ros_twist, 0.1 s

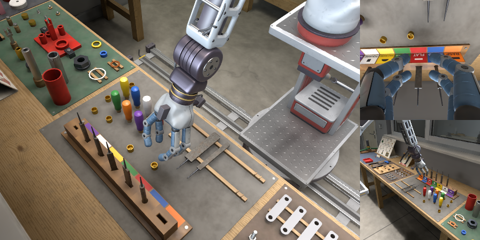R 813 -62 134, 41 -4 -91, 4 100 -3, 34, tips 18 -25 147, 18 25 146, -18 25 146, -18 -25 147. Camera 1085 286 786, -44 -45 -78, -72 69 0

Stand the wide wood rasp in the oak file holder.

twist: {linear: {x: -0.149, y: 0.034, z: -0.054}, angular: {x: 0.04, y: 1.52, z: -0.01}}
gripper: {position: 0.034}
thumb: {thumb_x: 0.000, thumb_y: 0.000, thumb_z: 0.000}
index: {index_x: 0.000, index_y: 0.000, index_z: 0.000}
middle: {middle_x: 0.000, middle_y: 0.000, middle_z: 0.000}
ring: {ring_x: 0.000, ring_y: 0.000, ring_z: 0.000}
